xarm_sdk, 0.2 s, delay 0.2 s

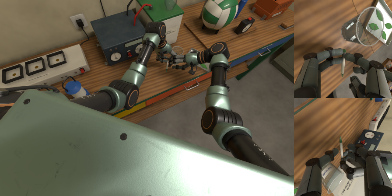R 597 32 89, -2 77 -63, -24 61 75, 22, tips 0 -20 145, 12 19 146, -12 19 146. L 646 71 64, 22 -31 -92, 11 -93 34, 2, tips 0 12 129, 12 -8 130, -12 -8 130. Camera 112 20 660, 39 13 -91, 32 -95 0
right.set_servo_cartesian([597.5, 32.5, 88.7, 130.0, 9.9, -170.1])
right.set_gripper_position(147)
right.move_thumb(0.0, -19.8, 145.1)
right.move_index(11.5, 19.1, 146.1)
right.move_middle(-11.5, 19.1, 146.1)
left.set_servo_cartesian([645.9, 71.1, 63.9, 159.8, -10.2, 10.3])
left.set_gripper_position(14)
left.move_thumb(0.0, 11.6, 129.4)
left.move_index(11.5, -7.7, 130.4)
left.move_middle(-11.5, -7.6, 130.4)

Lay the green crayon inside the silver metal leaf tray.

right.set_servo_cartesian([599.0, 37.3, 81.8, 129.9, 10.3, -169.8])
right.set_gripper_position(151)
right.move_thumb(0.0, -20.4, 144.8)
right.move_index(11.5, 19.5, 146.2)
right.move_middle(-11.5, 19.5, 146.2)
left.set_servo_cartesian([645.7, 71.1, 63.8, 159.8, -10.2, 10.2])
left.set_gripper_position(0)
left.move_thumb(0.0, 7.7, 127.2)
left.move_index(11.5, -4.7, 129.0)
left.move_middle(-11.5, -4.7, 129.0)
